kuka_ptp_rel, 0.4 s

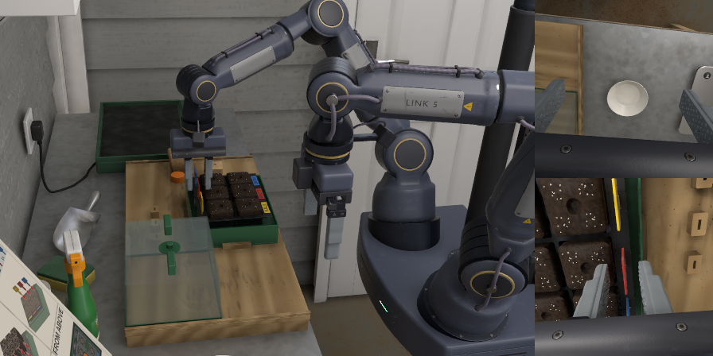R joints 10 31 21 85 -32 71 111, 512 -225 133, 0 0 -100, 100 -1 0, 28. L joints -26 3 -10 93 -19 90 18, 375 215 289, 0 0 -100, 0 100 0, 110. Torso joints 522. Camera 640 1012 822, -19 -86 -48, -98 20 4

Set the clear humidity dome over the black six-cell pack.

R: PTP_REL {A1 -7.16, A2 3.44, A3 1.62, A4 -9.35, A5 -0.05, A6 8.26, A7 4.31}
R: GRIP(35.8)
L: PTP_REL {A1 0.04, A2 0.05, A3 -0.03, A4 0.08, A5 0.01, A6 -0.13, A7 -0.02}
